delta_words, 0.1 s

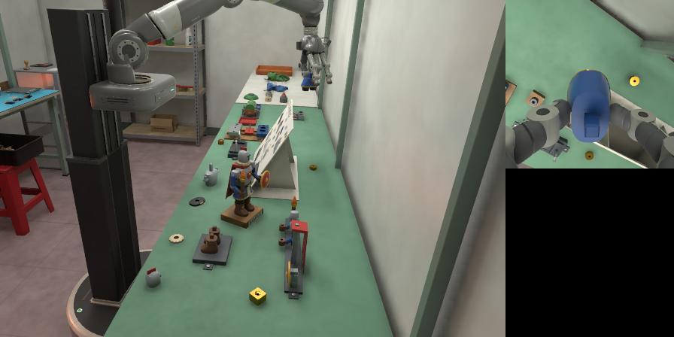R 256 274 1587, 8 100 -3, 42 -7 -91, 32, tips 0 -29 175, 30 96 176, 0 27 177, -30 95 176. Camera 1425, 1 41 91, 100 -3 0

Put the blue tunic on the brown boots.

R left 14 up 37 near 30 ccw 2 close 15t500536482i500500500m500446468r500500500
